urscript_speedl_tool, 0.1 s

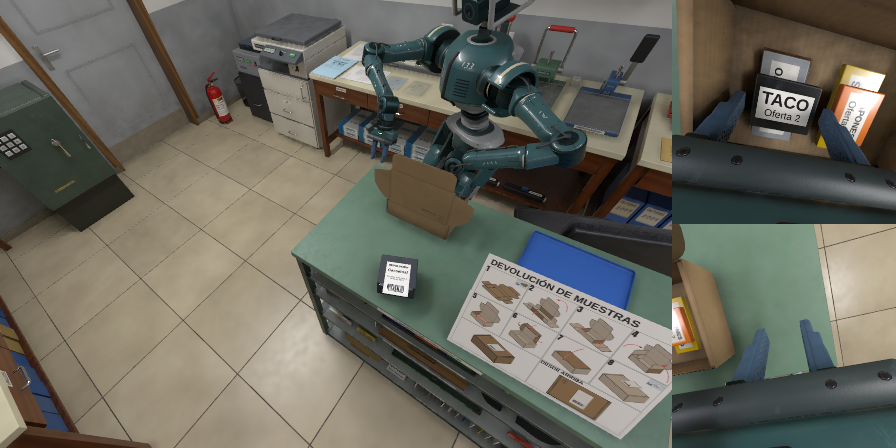R 93 795 1002, -22 94 -27, -79 -1 61, 36. L 310 896 788, -12 98 -13, -79 -1 61, 83. Base. Camera 1786, -8 76 64, 100 10 0

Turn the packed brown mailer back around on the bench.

speedl(in_tool([0.034, -0.077, 0.027, 0.00, 0.06, 0.00]), a=5) # right
rq_move(171) # right
speedl(in_tool([0.016, 0.002, -0.089, 0.00, 0.00, 0.00]), a=5) # left
rq_move(62) # left
set_base([0.000, 0.000, 0.00])
